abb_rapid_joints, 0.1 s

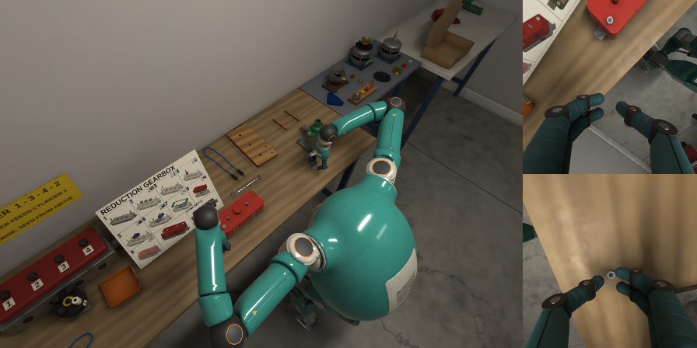R joints 107 92 -81 139 -88 76 -100, 372 -248 36, 5 0 -100, 99 -15 5, 16, tips 0 -17 145, 12 16 147, -12 16 146. L joints 125 127 -74 130 -62 103 -105, 300 404 199, 0 -1 -100, -76 -65 0, 16, tips 0 17 145, 12 -16 146, -12 -16 146. Torso joints 386. Base. Camera -86 577 1195, 42 -41 -81, -68 -73 2
T_ROB_R: MoveAbsJ [107.1,92.0,-81.2,138.7,-88.1,76.4,-100.1], vmax, fine, tool0;
T_ROB_R: g_MoveTo 15.7;
T_ROB_R: Set_thumb [0.0,-16.9,145.1];
T_ROB_R: Set_index [11.5,15.7,146.8];
T_ROB_R: Set_middle [-11.5,16.0,146.3];
T_ROB_L: MoveAbsJ [124.8,126.6,-74.0,129.7,-61.9,102.7,-105.4], vmax, fine, tool0;
T_ROB_L: g_MoveTo 15.8;
T_ROB_L: Set_thumb [0.0,16.9,145.2];
T_ROB_L: Set_index [11.5,-16.1,146.4];
T_ROB_L: Set_middle [-11.5,-15.8,146.4];
Set_torso [385.9];
Set_base [0.0,0.0,0.0];

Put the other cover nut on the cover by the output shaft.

T_ROB_R: MoveAbsJ [106.2,92.5,-80.8,138.6,-88.2,75.9,-110.2], vmax, fine, tool0;
T_ROB_R: Set_thumb [0.0,-17.3,145.3];
T_ROB_R: Set_index [11.5,15.5,146.9];
T_ROB_R: Set_middle [-11.5,16.4,146.4];
T_ROB_L: Set_thumb [0.0,17.5,145.0];
T_ROB_L: Set_index [11.5,-15.9,146.3];
T_ROB_L: Set_middle [-11.5,-15.7,146.4];
Set_base [0.1,0.1,0.0];
